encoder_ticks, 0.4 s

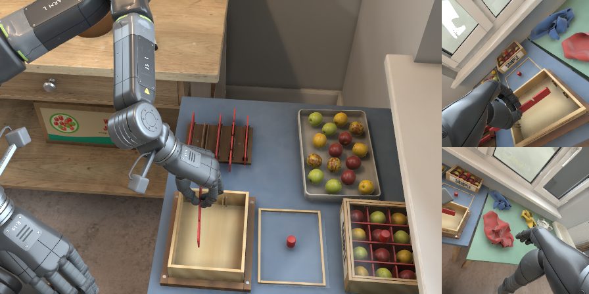R joints 126 32 -82 123 -97 100 -87, 429 -76 266, 0 0 -100, 100 -9 0, 96, tips 15 -12 123, 21 106 124, 4 106 125, -13 107 122, -28 104 102. L joints -51 133 57 119 62 -72 93, 522 226 108, -1 5 -100, -96 -29 0, 0, tips 16 -41 123, 21 -55 124, 5 -55 124, -10 -40 66, -21 -39 60. Torso joints 166. Camera 801 -382 1034, -24 61 -76, 93 36 0
3484,2416,1119,3442,942,3187,1060,96,15,-12,123,21,106,124,4,106,125,-13,107,122,-28,104,102,1469,3560,2700,3401,2758,1223,3106,0,16,-41,123,21,-55,124,5,-55,124,-10,-40,66,-21,-39,60,166

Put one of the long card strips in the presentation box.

3485,2416,1120,3443,943,3188,1060,96,15,-12,123,21,106,124,4,106,125,-13,107,122,-28,104,102,1447,3610,2712,3375,2761,1219,3133,0,16,-45,123,21,-53,123,5,-53,123,-10,-41,66,-21,-40,60,166
